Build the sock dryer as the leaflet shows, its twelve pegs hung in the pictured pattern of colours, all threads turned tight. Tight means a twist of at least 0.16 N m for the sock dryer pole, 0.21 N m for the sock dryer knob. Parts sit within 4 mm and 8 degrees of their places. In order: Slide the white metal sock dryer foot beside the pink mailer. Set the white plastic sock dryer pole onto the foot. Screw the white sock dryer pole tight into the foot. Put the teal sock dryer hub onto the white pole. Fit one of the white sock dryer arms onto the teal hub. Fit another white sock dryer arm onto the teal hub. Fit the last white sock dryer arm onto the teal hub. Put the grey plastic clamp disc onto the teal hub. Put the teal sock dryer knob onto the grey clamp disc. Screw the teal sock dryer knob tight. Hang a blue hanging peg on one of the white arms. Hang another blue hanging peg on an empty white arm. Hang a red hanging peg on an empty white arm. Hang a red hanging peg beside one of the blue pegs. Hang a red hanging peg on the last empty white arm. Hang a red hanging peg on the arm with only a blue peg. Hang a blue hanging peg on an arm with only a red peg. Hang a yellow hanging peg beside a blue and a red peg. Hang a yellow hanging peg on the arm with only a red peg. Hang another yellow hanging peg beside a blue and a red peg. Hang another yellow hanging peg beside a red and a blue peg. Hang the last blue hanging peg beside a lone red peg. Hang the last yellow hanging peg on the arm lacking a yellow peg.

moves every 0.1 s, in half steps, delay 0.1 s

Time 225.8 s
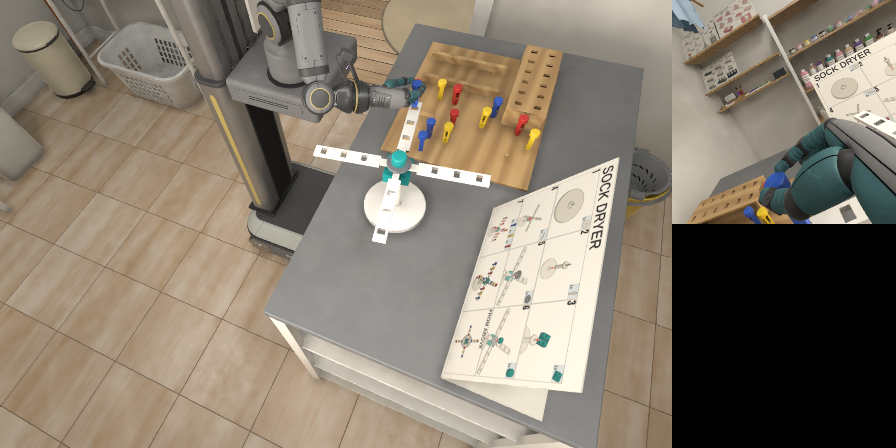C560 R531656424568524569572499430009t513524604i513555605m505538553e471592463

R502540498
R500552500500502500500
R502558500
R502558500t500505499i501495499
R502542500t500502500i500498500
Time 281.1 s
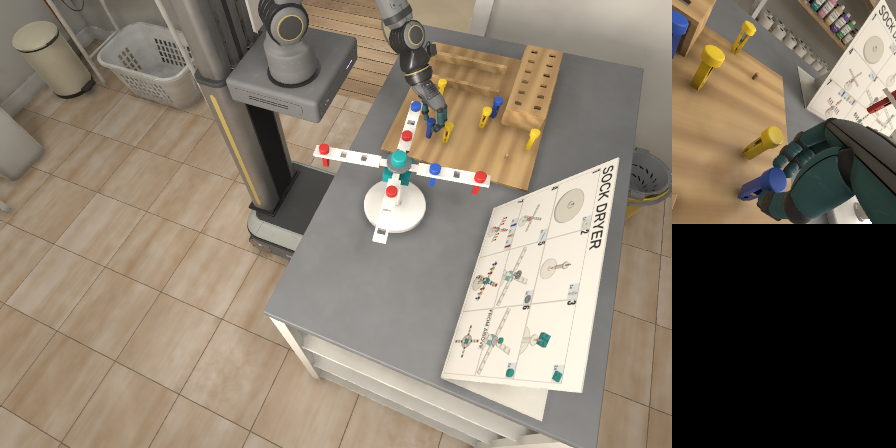C560 R546700438500600500556500417023t513522604i518558605m503558604e488595491

Rt500503500i500496500m500496500
Rt500502500i500498500m501500500
R500486498t500506498i500496499m500499499
R498458498t501510497i500494498m500499499
R497424488500502500500t501509497
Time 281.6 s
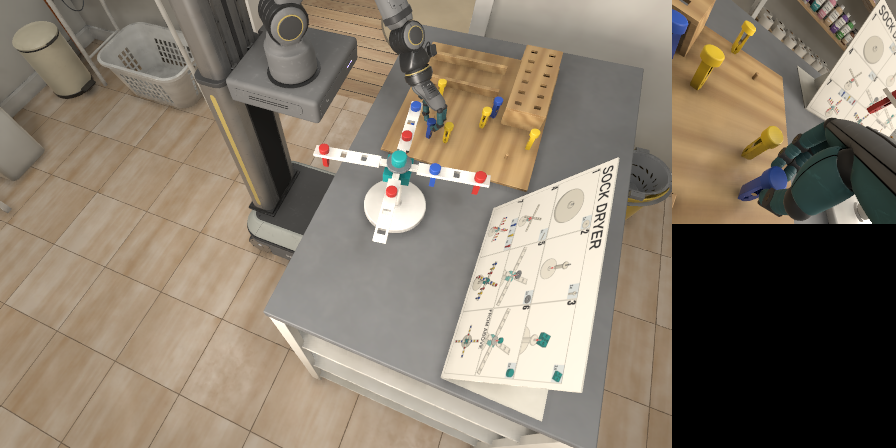C560 R546700437500600500556500417018t513524605i518555606m504554605e488595491

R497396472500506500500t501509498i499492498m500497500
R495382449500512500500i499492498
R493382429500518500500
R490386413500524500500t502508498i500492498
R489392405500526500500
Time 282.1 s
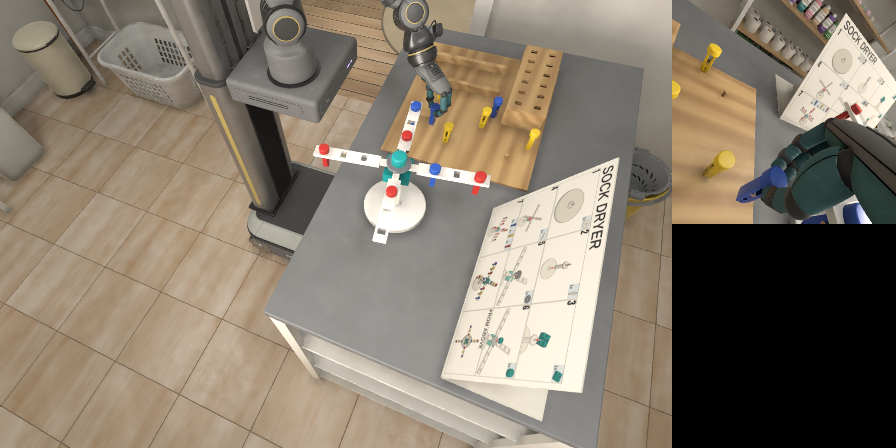C560 R545680431500600500552500414013t512527604i518554605m503552605e473589483

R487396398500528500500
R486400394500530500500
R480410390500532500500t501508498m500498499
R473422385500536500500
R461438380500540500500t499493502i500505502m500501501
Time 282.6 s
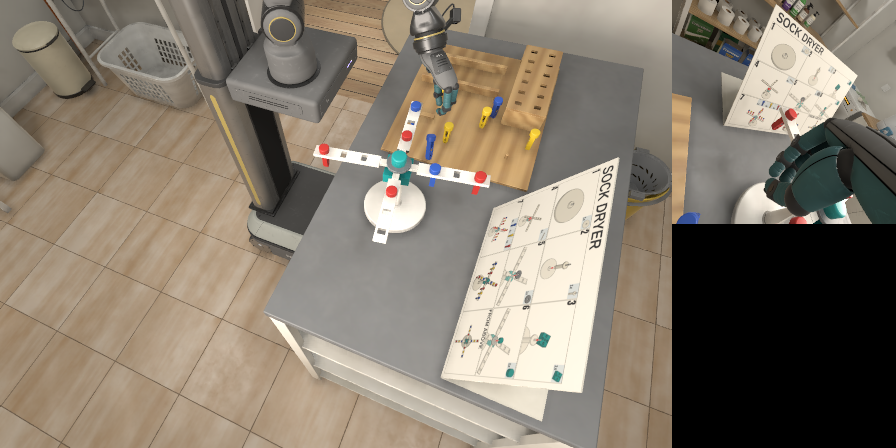C560 R543659410500600500533500406003t514534602i518547603m503551604e472589480

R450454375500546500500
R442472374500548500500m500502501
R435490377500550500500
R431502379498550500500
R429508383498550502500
